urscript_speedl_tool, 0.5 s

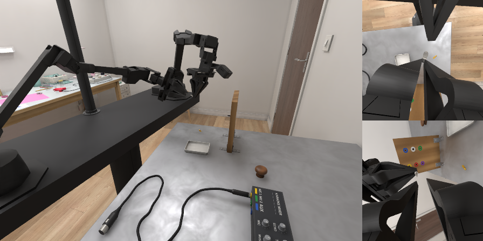R 11 208 727, 86 37 -34, -38 92 3, 16. L 54 206 694, -25 97 -2, 60 17 78, 4. Camera 1188, -1 42 91, 100 3 0

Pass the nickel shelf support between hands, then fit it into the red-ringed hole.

speedl(in_tool([0.014, -0.019, 0.045, -0.07, 0.03, 0.04]), a=5) # right
rq_move(190) # right
speedl(in_tool([0.000, 0.000, 0.000, 0.00, 0.00, 0.00]), a=5) # left
rq_move(255) # left
